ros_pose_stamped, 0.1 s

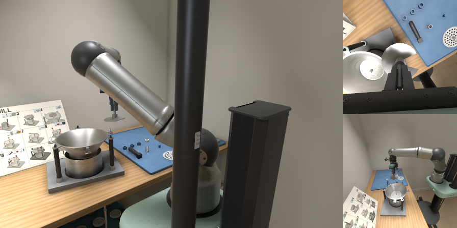R 581 -28 280, 0 0 -100, -50 -86 1, 9. Base. Camera -353 437 567, 72 -63 -29, -65 -76 2
pose: {position: {x: 0.5814, y: -0.0284, z: 0.2797}, orientation: {x: 0.965, y: -0.261, z: 0.000, w: 0.003}}
gripper: {position: 0.0093}
base: {forward: 0.0000, left: 0.0000, turn_left: 0.000}

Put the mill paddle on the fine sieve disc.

pose: {position: {x: 0.5816, y: 0.0215, z: 0.2906}, orientation: {x: 0.963, y: -0.270, z: -0.003, w: -0.001}}
gripper: {position: 0.0000}
base: {forward: 0.0000, left: 0.0002, turn_left: 0.000}
